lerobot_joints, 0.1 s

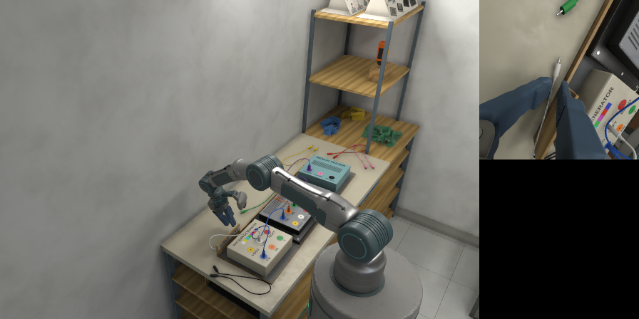R joints 28 80 49 -15 68 -106, 584 -361 57, -36 -8 -93, -93 9 35, 15. Torso joints 337. Base. Camera 109 951 1325, 26 -79 -55, -95 -31 -2
{"j1.pos": 27.9, "j2.pos": 80.0, "j3.pos": 48.8, "j4.pos": -14.8, "j5.pos": 68.2, "j6.pos": -105.9, "grip.pos": 17, "t1.pos": 337.3, "forward.pos": 0.0, "left.pos": 0.0, "turn_left.pos": 0.0}

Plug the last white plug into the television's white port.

{"j1.pos": 28.7, "j2.pos": 81.5, "j3.pos": 46.9, "j4.pos": -14.8, "j5.pos": 68.5, "j6.pos": -107.6, "grip.pos": 17, "t1.pos": 337.3, "forward.pos": 0.0, "left.pos": 0.0, "turn_left.pos": 0.0}
